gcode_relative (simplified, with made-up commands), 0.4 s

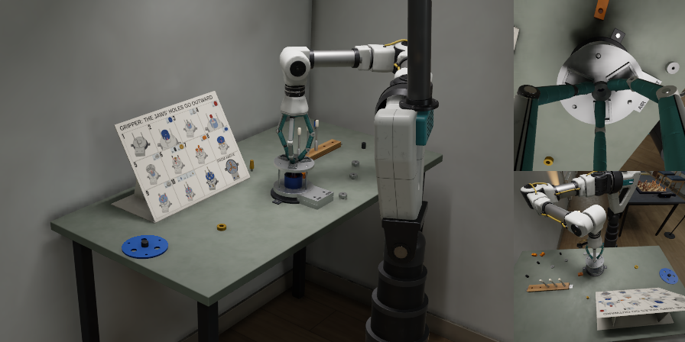R 404 -391 120, -1 0 -100, -91 41 1, 19, tips 0 -14 198, 16 9 199, -14 9 199. Base. Camera -204 1749 1043, 29 -87 -40, -95 -32 1

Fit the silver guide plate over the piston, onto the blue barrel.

G91 G1 X0.4 Y0.3 Z-9.3 A0.0 B0.0 C0.0 S4.5
M100 (thumb) 1.0 -0.3 0.6
M100 (index) -1.4 0.9 0.0
